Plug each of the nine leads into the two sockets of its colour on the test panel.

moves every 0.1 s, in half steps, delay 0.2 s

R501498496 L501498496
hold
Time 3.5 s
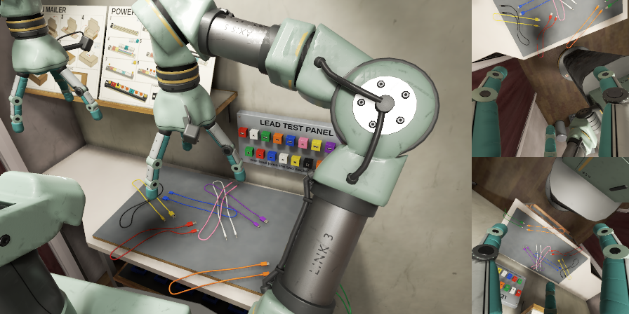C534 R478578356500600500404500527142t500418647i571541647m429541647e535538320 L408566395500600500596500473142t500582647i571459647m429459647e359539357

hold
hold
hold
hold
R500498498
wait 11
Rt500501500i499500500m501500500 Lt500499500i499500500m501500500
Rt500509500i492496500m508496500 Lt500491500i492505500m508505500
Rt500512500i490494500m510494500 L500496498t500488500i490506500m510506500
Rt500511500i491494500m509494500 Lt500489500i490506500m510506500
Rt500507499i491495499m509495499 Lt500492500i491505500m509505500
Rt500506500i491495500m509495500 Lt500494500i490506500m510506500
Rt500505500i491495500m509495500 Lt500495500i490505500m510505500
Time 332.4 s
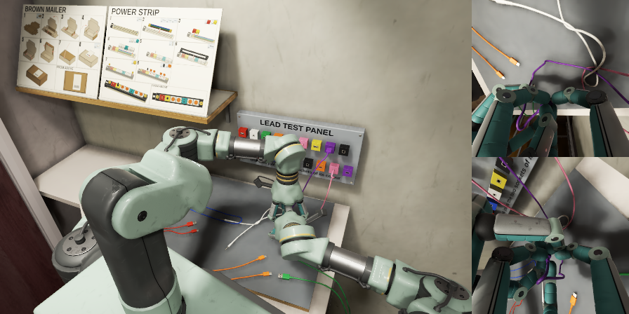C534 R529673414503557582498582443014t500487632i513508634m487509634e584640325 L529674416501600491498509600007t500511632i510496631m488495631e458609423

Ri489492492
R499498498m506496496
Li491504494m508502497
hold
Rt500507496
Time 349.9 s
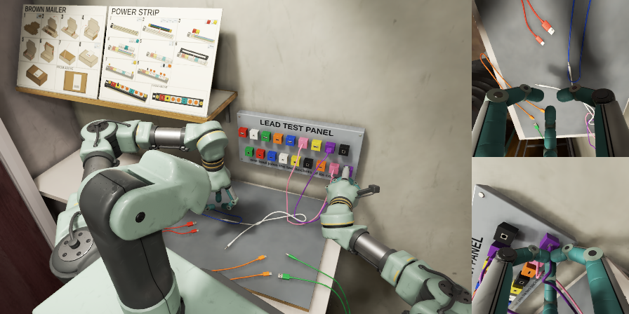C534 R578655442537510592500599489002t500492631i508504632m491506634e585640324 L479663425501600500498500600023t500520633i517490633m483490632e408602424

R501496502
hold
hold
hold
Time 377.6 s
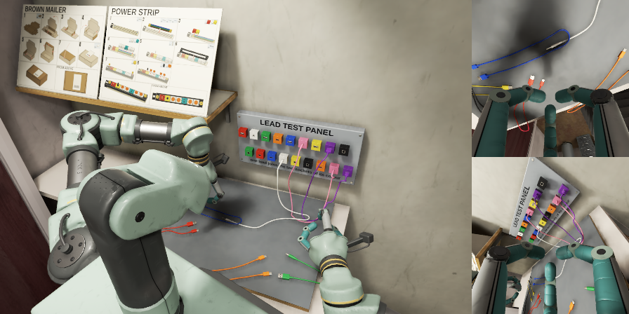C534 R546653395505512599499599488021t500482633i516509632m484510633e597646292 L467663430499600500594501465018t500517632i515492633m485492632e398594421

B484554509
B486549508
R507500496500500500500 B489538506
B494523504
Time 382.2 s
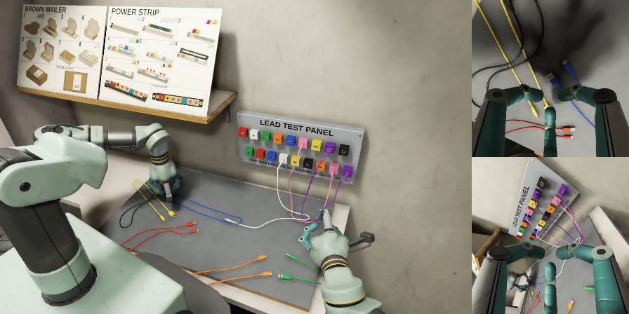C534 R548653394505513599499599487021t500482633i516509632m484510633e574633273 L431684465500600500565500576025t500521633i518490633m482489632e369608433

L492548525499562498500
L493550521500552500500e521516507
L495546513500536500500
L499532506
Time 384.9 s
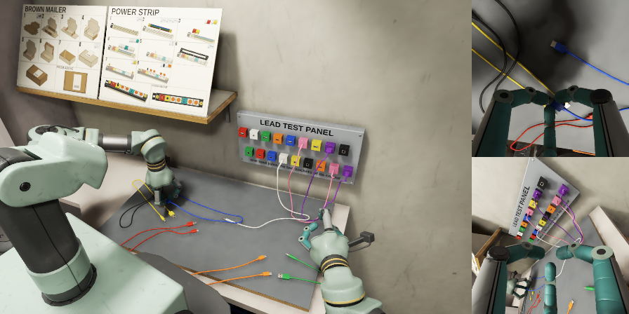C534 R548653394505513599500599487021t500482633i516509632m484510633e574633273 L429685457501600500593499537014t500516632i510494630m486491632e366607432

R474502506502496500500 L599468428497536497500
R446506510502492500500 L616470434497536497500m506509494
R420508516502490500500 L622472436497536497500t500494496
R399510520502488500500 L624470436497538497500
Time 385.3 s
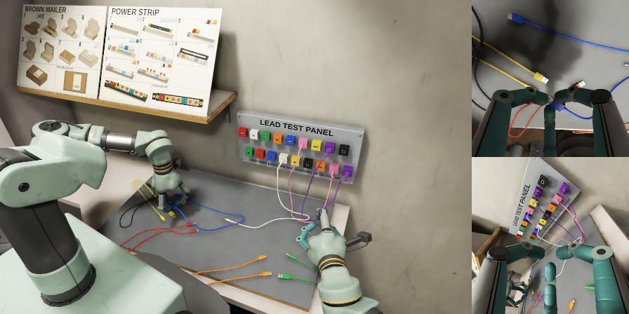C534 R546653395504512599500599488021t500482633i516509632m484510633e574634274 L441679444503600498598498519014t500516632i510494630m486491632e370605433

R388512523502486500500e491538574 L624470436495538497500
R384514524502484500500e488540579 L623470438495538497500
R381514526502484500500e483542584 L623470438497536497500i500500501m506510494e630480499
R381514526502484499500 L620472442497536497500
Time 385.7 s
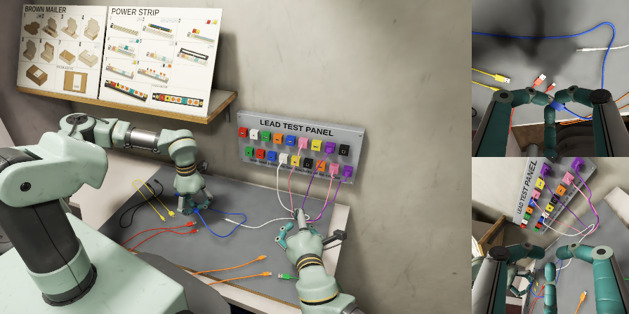C534 R530655399497511599500599489021t500482633i516509632m484510633e573639282 L461675434503600495600497498014t500516632i510494630m486491632e387602437

R381512526502484499500 L612472450497534497500
R381514526502484500500 L587478477497528497500
R381512526502484500500 L559482510499522498500
R384514524502484500500 L527488533
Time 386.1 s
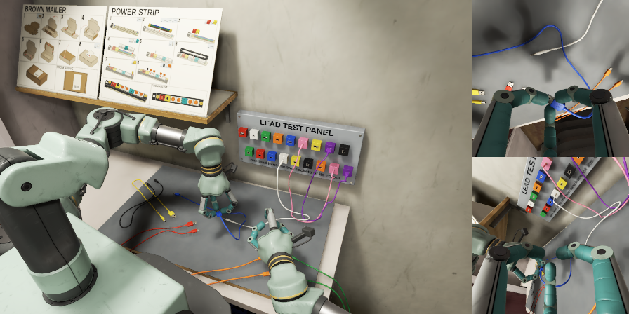C534 R512658403489510599501599490021t500482633i516509632m484510633e570646295 L480671426503600492598496479014t500516632i510494631m486491632e407599437

R392512524502486500500 L507492543
R412508519502488500500 L497496532i501500501
R435506514
R462502506500494500500
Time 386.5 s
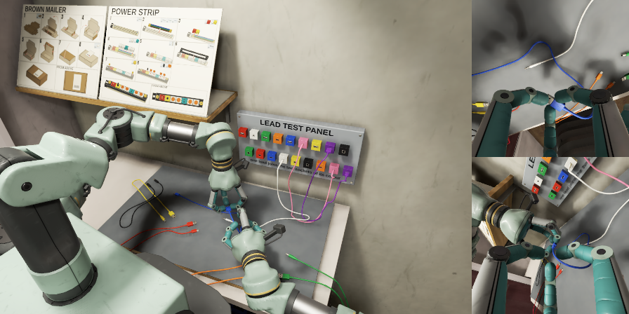C534 R493660407480509598502600491021t500482633i516509632m484510633e563654308 L485670430503600491596495472014t500516632i510494631m486491632e414598435

R481500502
hold
hold
hold
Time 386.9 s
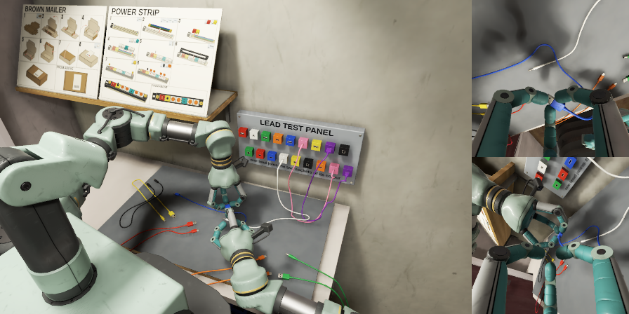C534 R487661408477509597502600491021t500482633i516509632m484510633e559657314 L485670432503600491596495472014t500516632i510494631m486491632e414598435

R500498508493500496500
R504502519485500494500
R506504534473498492500 Li502499501m506509494
R506508545465498490500
R503510550469498491500
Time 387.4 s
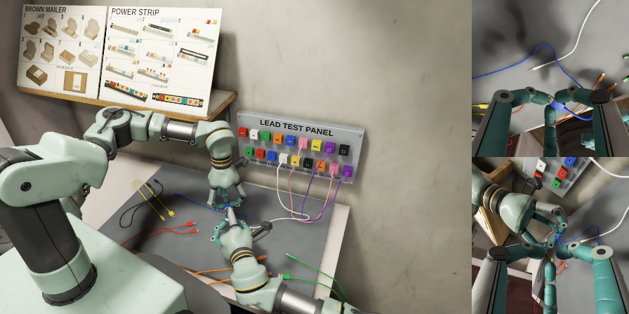C534 R487661409477512597503599488021t500482633i516509632m484510633e560655316 L485670432503600491596495472014t500516632i510494631m486491632e414598435

R499512549477498493500
R493514548 Lt500494496i495503495m506507494
R492514543
R489514539 Li498501498m506508494
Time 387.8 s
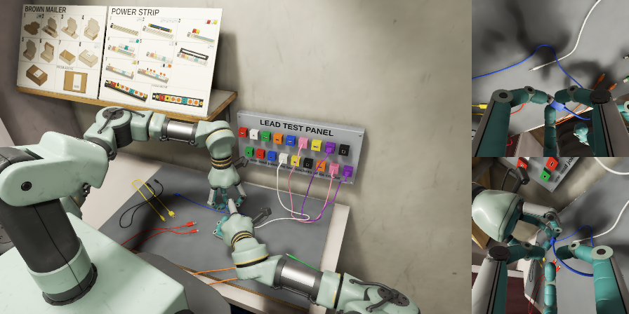C534 R488664417477528593508596473021t500482633i516509632m484510633e561644325 L485670432503600491596495472015t500516632i512493632m486491632e414598435

R491512531
R493508523 Li500500501m507509494
R494504515
R496502509
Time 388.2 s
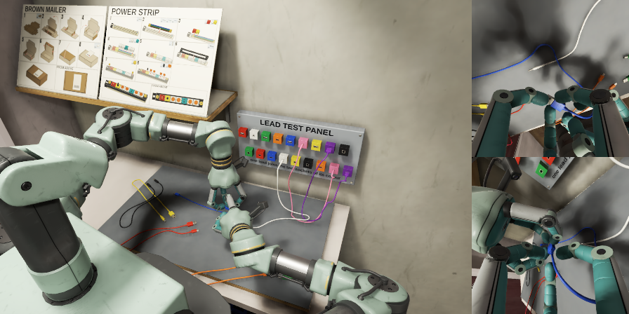C534 R487666424477531592509595470021t500482633i516509632m484510633e558643330 L485670432503600491596495472014t500516632i510494630m485491632e414598435

hold
hold
Rt500504500i497498500m503498500
R500496498t500505500i496498500m504497500
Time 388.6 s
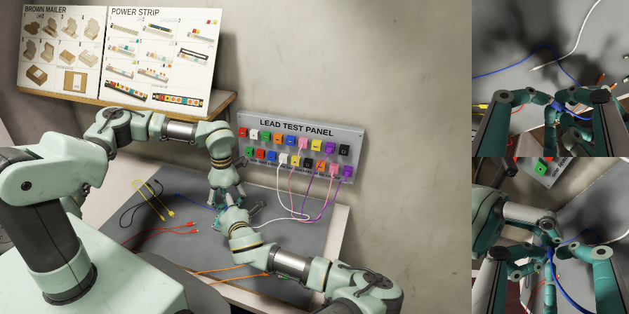C534 R486667426477531592509595470021t500482633i516509632m484510633e557644332 L485670432503600491596495472014t500516632i510494630m485491632e414598435

Rt500505500i496498500m504497500
Rt500504500i496498500m504497500
Rt500504500i496497500m504498500
Rt500505500i496497500m505498500
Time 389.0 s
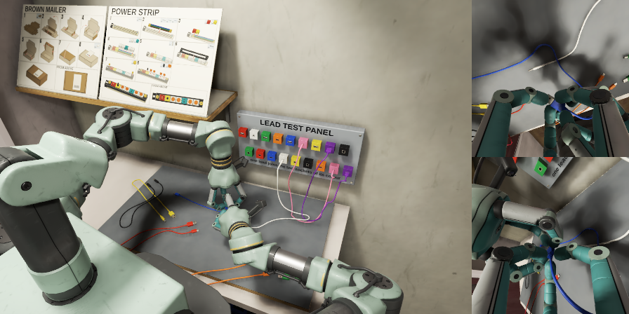C534 R486667426477531592509595470012t500487633i512507633m487507633e557644332 L485670432503600491596495472014t500516632i510494630m485491632e414598435

Rt500505500i496497500m505498500
Rt500505500i499500500m505497500
Rt500503498i495498497m505497497
Rt500508493i488493491m511494491
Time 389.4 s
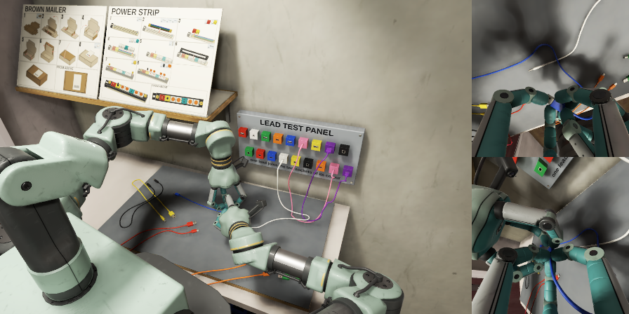C534 R486667426477531592509595470003t500492634i509505633m492505634e557644332 L485670432503600491596495472014t500516632i510494631m486491632e414598435

Rt500512490i484491487m515491486
Rt500509493i487493490m513493490
Ri487493490
Rm513492490
Rt500510493m513492489
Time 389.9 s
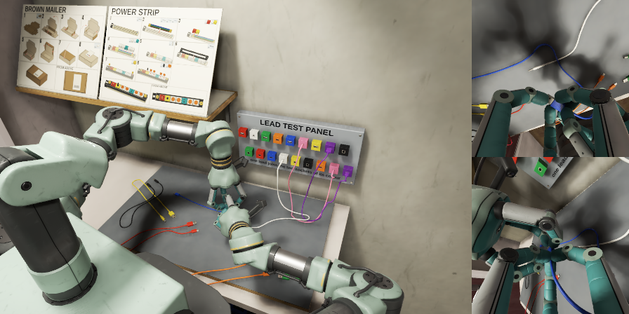C534 R486667426477531592509595470000t500493633i508504633m492504633e557644332 L485670432503600491596495472014t500516632i510494630m485491632e414598435

Ri486492489m514492489
hold
Rm514492488
Rt500511492i485492488 Li501500501m506508494
Rm515491488 Lt500497498m503504497
Lt500501500i499500500m501500500
Ri484491487m515491487 Lt500502500i501499500m499499500
Rm516491487 Lt500503500i503498500m497499500
Rt500512491m516491486 Lt500504500i504498500m496498500
Ri483491486 L499498498t500504500i504498500m496498500
Rm516490486 Li505498501m499499500
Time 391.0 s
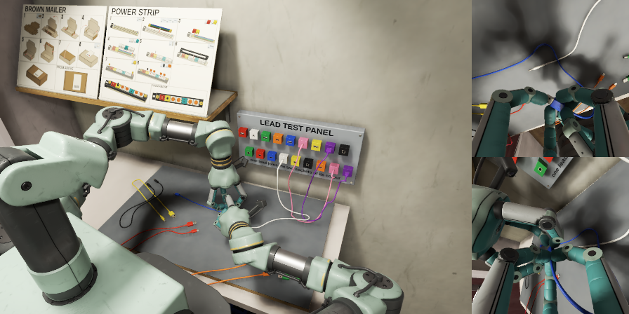C534 R486667426477531592509595470000t500493633i508504633m493504633e557644332 L485669432503600491596495472018t500519632i512493630m484490632e414598435

Li504498501
L498494500i503498501m500501500
L497490503i502498501
L496482509502500500500i502499501
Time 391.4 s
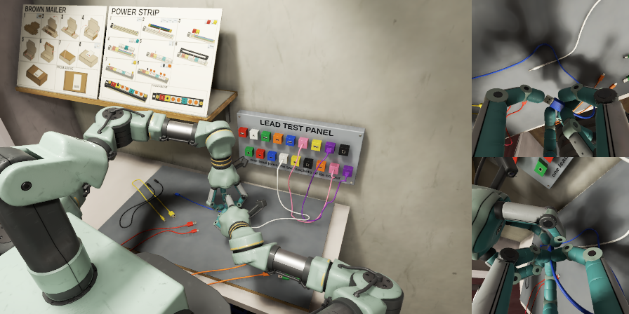C534 R486667426477531592509595470000t500494633i508504633m493505633e557644332 L485670432503600491596495472025t500522632i517491631m482489632e414598435

L494472515505500503500
L480470516509500504500
L455470510515500506500
L419476502513500505500
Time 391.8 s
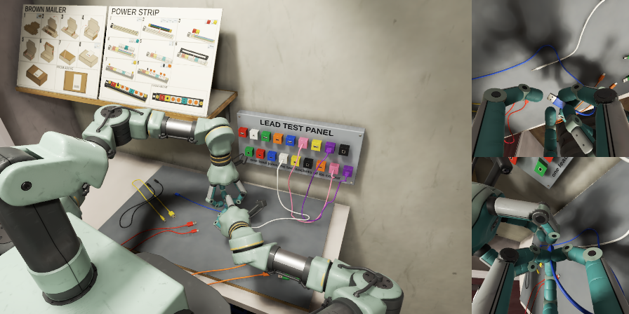C534 R486667426477531592509595470000t500494633i508504633m493505633e557644332 L484667434502600493596496472027t500522632i519489632m481490632e413597435

L386482496510500502500
R502494499500502500500 L376488496
R510488500504508501500 L388492495
R526474504508516502500 L421494496
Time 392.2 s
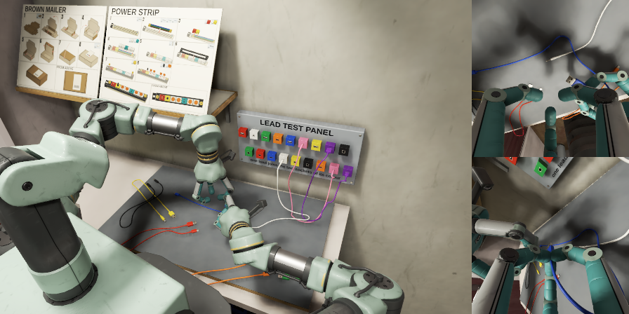C534 R486667426477531592509595471000t500494633i508504633m493505633e557644332 L472664434500600499596500471027t500522632i519489632m481490632e405592436

R547458509514528503500 L456496496
R569440514518540504500
R585428515524550503500e490522500
R592420517526554502500e482524506
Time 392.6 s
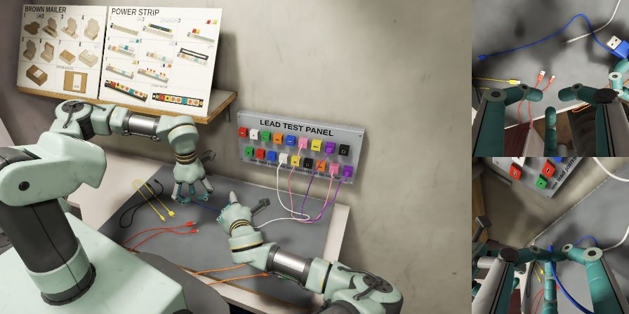C534 R491663428486526595505596474000t500494633i508504633m493505633e557645331 L459663434500600500596499471027t500522632i519489632m481490632e390592436

R596416520529558500500
R597414523529558500500
R595416526527556498500
R591426533523550497500
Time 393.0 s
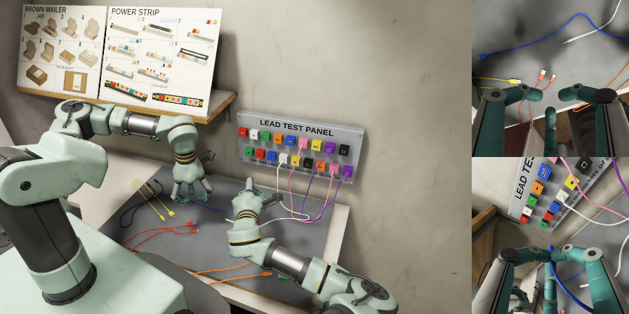C534 R506651431514513598498599487000t500494633i508504633m493505633e555649331 L459663434500600500596500471027t500522632i519489632m481490632e389592435

R583438548519540496500
R574454562513528497500
R561468576509518498500
R548480577
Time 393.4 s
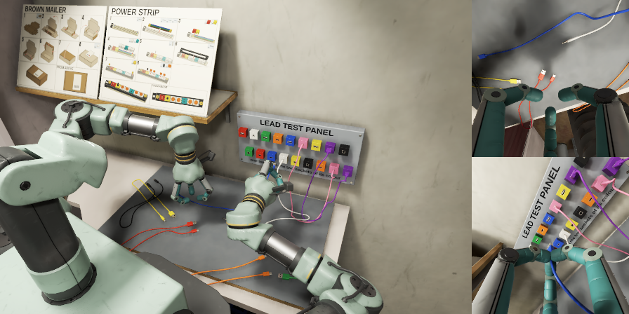C534 R521639437539501592498600500000t500494633i508504633m493505633e550651336 L459663434500600500596500471027t500522632i519489632m481490632e390592435

R539490571
R529492554
R519496535
R510496519
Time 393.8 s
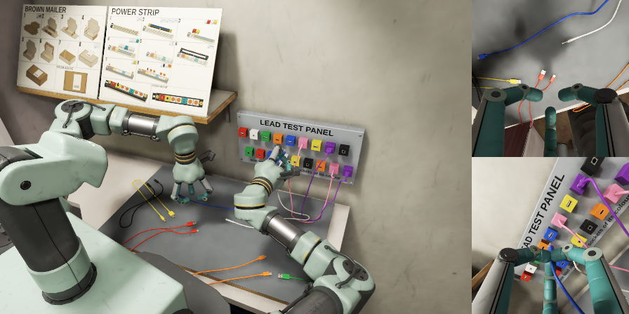C534 R529637450544498590498600503000t500494633i508504633m493505633e547647342 L459663434500600500596500471027t500522632i519489632m481490632e390592435

hold
hold
hold
hold
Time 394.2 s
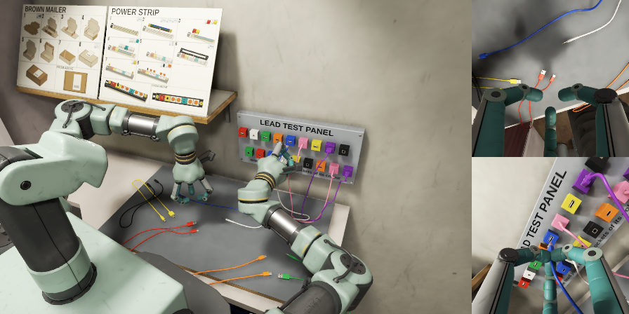C534 R531636454544498590498600503000t500494633i508504633m493505633e546644344 L459663434500600500596500471027t500522632i519489632m481490632e390592435

hold
R501496496
R501496494
Re503490503
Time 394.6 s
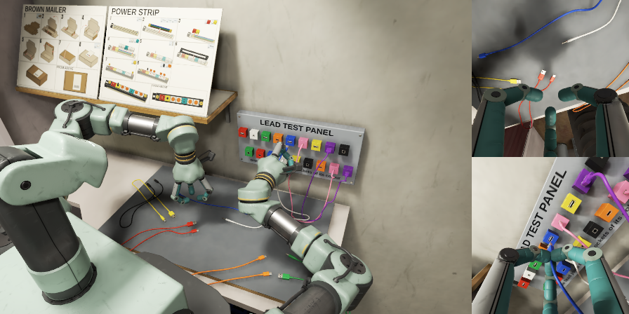C534 R531637454544498590498600503000t500494633i508504633m493505633e546644344 L459663434500600500596500471027t500522632i519489632m481490632e389592435

hold
hold
hold
hold
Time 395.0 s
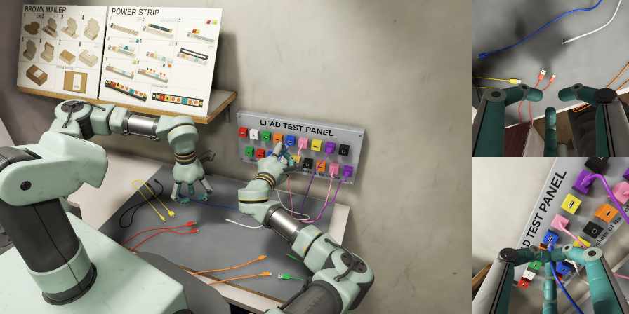C534 R531636453544498590498600503000t500494633i508504633m493505633e547643344 L459663434500600500596500471027t500522632i519489632m481490632e389592435

hold
hold
hold
hold
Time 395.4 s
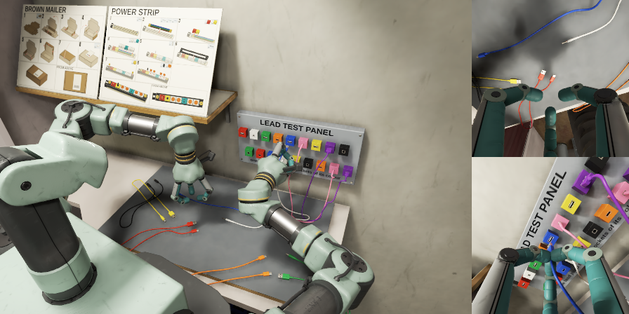C534 R531636453544498590498600503000t500494633i508504633m493505633e547643344 L459663434500600500596500471027t500522632i519489632m481490632e389592435

hold
hold
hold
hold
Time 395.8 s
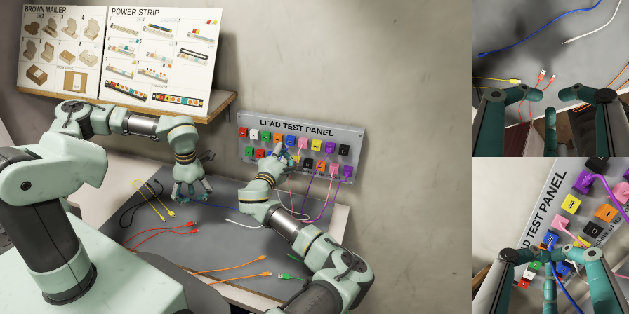C534 R531636453544498590498600503000t500494633i508504633m493505633e547643344 L459663434500600500596500471027t500522632i519489632m481490632e389592435

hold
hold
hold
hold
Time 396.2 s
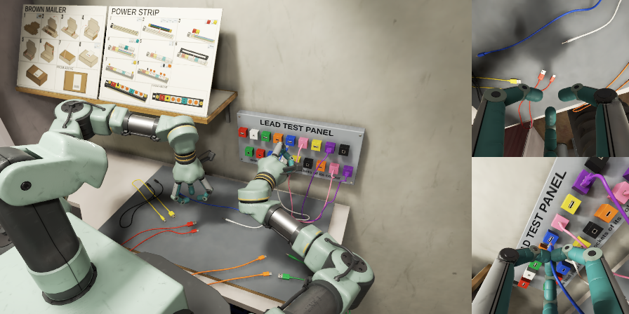C534 R531636453544498590498600503000t500494633i508504633m493505633e547643344 L459663434500600500596500471027t500522632i519489632m481490632e389592435

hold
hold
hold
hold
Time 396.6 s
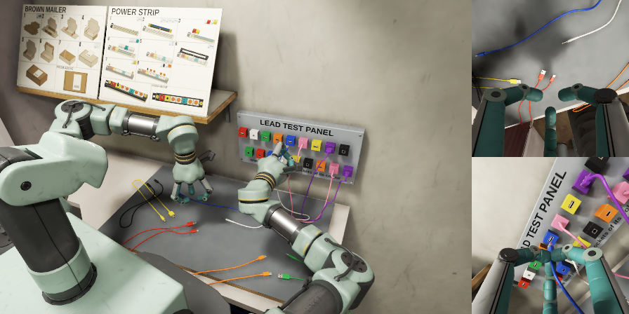C534 R531636453544498590498600503000t500494633i508504633m493505633e547643344 L459663434500600500596500471027t500522632i519489632m481490632e389592435

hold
R505496503496498501500
R509494512491496502500
R515494522487496503500
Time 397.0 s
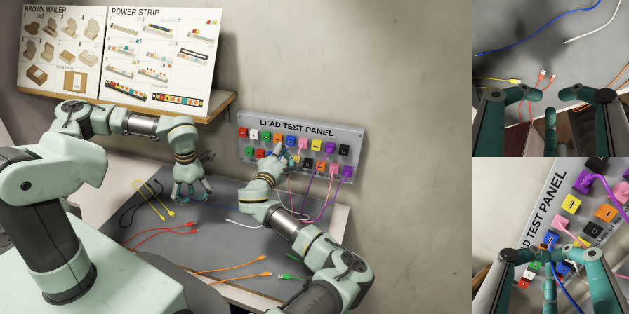C534 R531636453544498590498600503000t500494633i508504633m493505633e547643344 L459663434500600500596500471027t500522632i519489632m481490632e389592435

R516494526485494503500
R515494526
R512496519491496502500
R509496514
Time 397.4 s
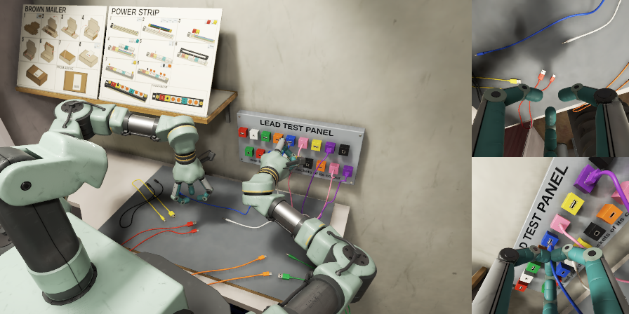C534 R533636457542505591497600496000t500494633i508504633m493505633e548639345 L459663434500600500596500471027t500522632i519489632m481490632e389592435

R507496512
R506496510
R506496510
hold
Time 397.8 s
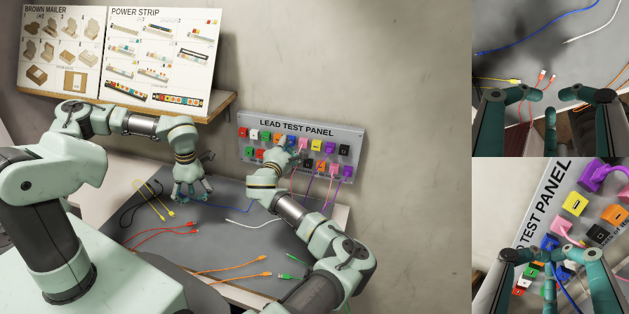C534 R535636460541508591496600493000t500494633i508504633m493505633e548636347 L459663434500600500596500471027t500522632i519489632m481490632e389592435

hold
hold
hold
R505498505t500517486i477487478m522487478
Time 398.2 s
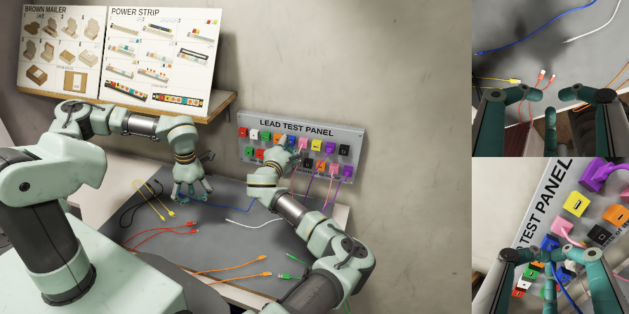C534 R535636461541508591496600493000t500494633i508504633m492505633e547636347 L459663434500600500596500471027t500522632i519489632m481490632e390592435

R506498508t500518484i476486475m524486475
R509498514i475486474m524486474
R510496519t500519484
R512496521
R513498522
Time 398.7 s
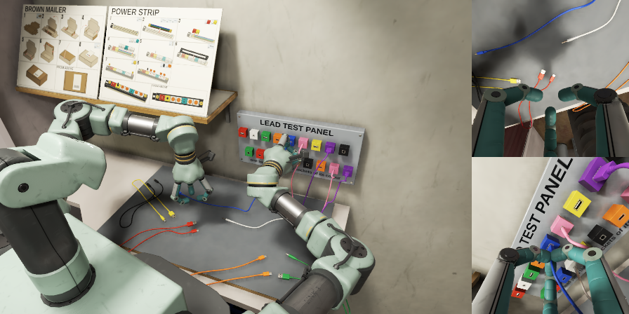C534 R535636461541508591496600493000t500494632i508504633m492505633e547635348 L459663434500600500596500471027t500522632i519489632m481490632e390592435

R509498516
hold
hold
hold
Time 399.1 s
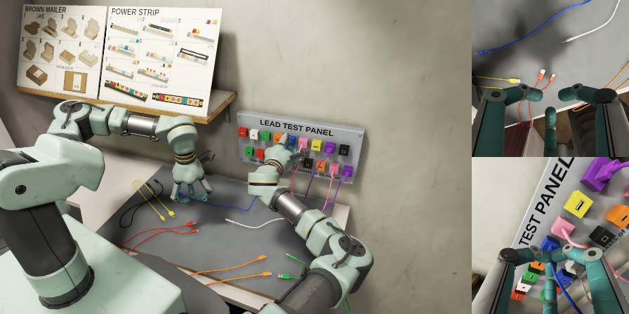C534 R536636463541508591496600493000t500494632i508505632m492505633e547635348 L459663434500600500596500471027t500522632i519489632m481490632e390592435

R509498514 L500500502t500499500
R506498508 L490506506502496500500t500495500i496502500m504502500
R502498500t500518484i475486475m524485475 L476512513502490500500
Rt500512490i482489483m518489483 L451526526503480503500t500499500i499501500m501501500
R500498500t500499497i496498494m504497494 L430538535503468503500t500498499i496502498m504502498
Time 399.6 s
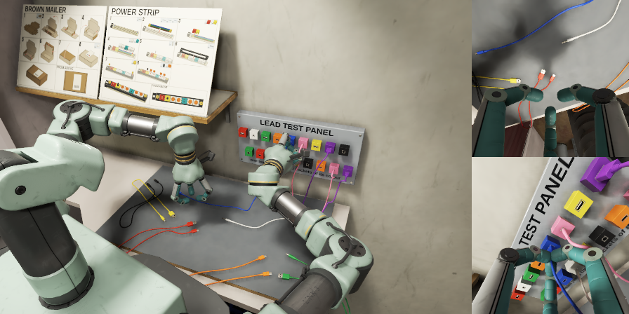C534 R536636462541508591496600493000t500494632i508505632m492505633e547635348 L458663434500600500596500472023t500519632i517490632m483490632e390592435

R499496498t500489501i506504500m493504500 L412548541505460503500t500500499i499500500m501501500
R494496490t500488502i508506501m491505501 L403552545508456502500t500498499i496502498m504502498
R487492478t500488502i509506502m491506502 L399554546507454504500t500501501i501499501m499499501
R479494464t500496500i507505502m495503501 L399554546507454504500t500499500i498501499m502501499
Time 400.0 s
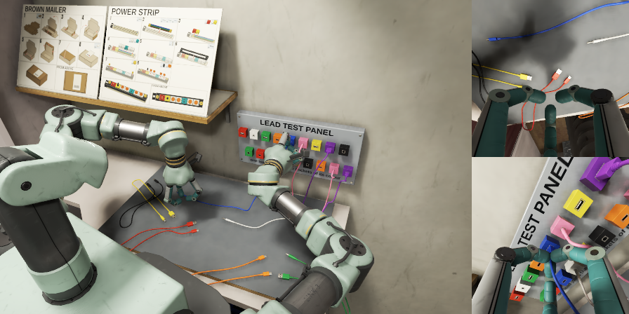C534 R536636463541508591496600493007t500488631i510505631m490506631e547635348 L448670440498600502599502489017t500517631i514492631m486492632e382595435

R473490449502500499500i502501501m499501501 L412550552507454506500t500500501i501499501m498499501
R468488435t500502500i499499500m501500500 L429546559507454506500i501500501m499499501
R460482417507502497500 L465534578507452506500
R456480399507500496500i499500499 L497524594507454506500
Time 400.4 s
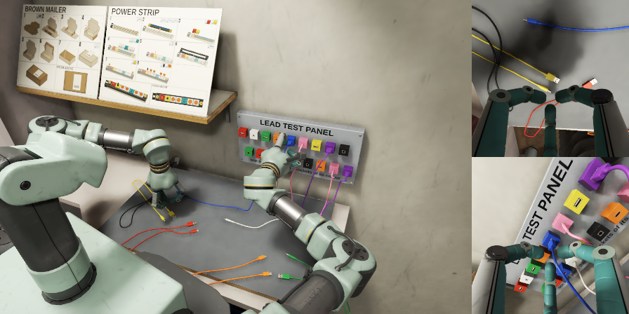C534 R532635458541508591497600493023t500481632i517510633m484510633e548637347 L432679448495600505599504514016t500517632i514492631m486492632e369601433

R461482386509498496500i499499500m501499500 L526514602505458505500
R473488379507494496500 L541508600505468505500
R502506375504488499500e555520412 L541502581503478503500
R529524375500482500500 L532500559
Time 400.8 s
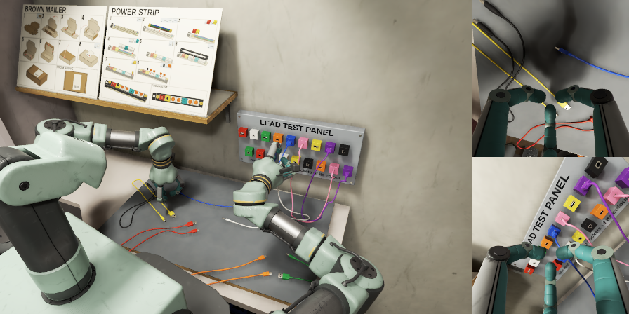C534 R526633442540504591499600497020t500482633i516509632m485509633e550643341 L431683463491599506592506538017t500517632i514492632m486491632e372604434

R556542375496476501500 L517496533502494500500
R568552376491472502500 L509496514
R573558377491468502500
R575558378491468502500
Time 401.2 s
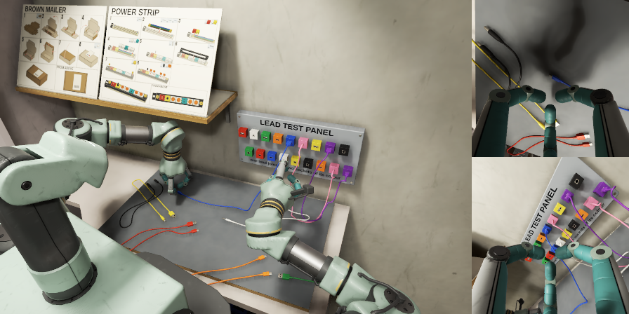C534 R530637424531504595499600497019t500482633i515508633m485509633e561645324 L436684473489599506589507545017t500517632i514492632m486491632e382605436

R575558382491468502500
R571554389489470502500
R558544409491476502500
R542532432494482501500
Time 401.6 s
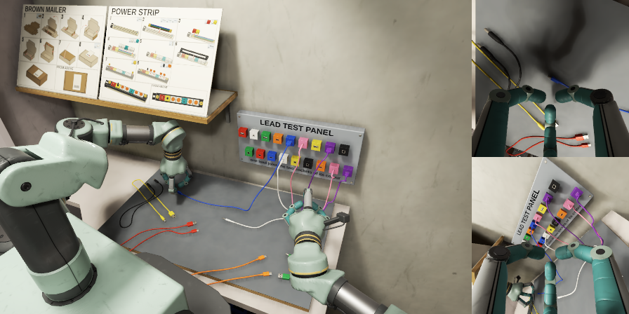C534 R542647405515508599499600492019t500482633i515508633m485509633e573639293 L436684474489599506589507545017t500517632i514492632m486491632e383605437

R522518460496488501500
R509508479
hold
R500500498
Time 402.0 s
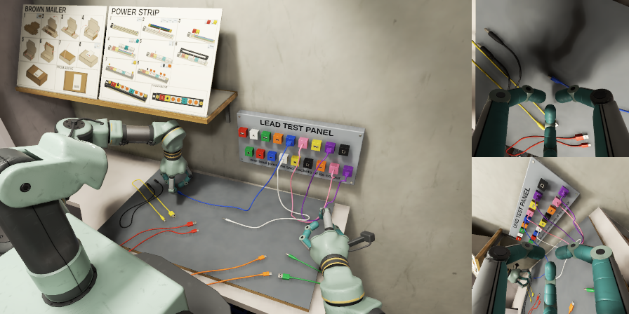C534 R548652394505512599499599488019t500482633i515508633m485509633e574634273 L436684473489599506589507545017t500517632i514492632m486491632e383605437

hold
hold
L497508505
L497520514
L495540523502500499500
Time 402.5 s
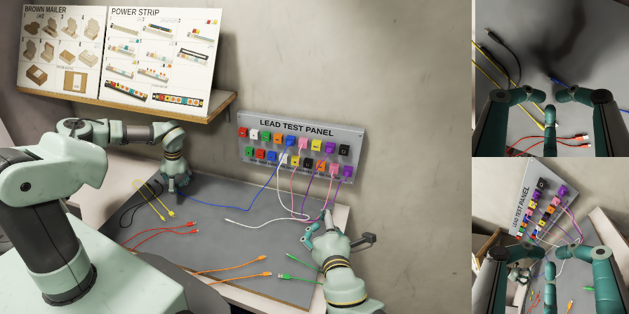C534 R548653394504513599499599487019t500482633i515508633m485509633e574633272 L436684474489599506589507545017t500517632i514492632m486491632e383605437

L496550528502498499500
L495550523
L497542514
L499530506
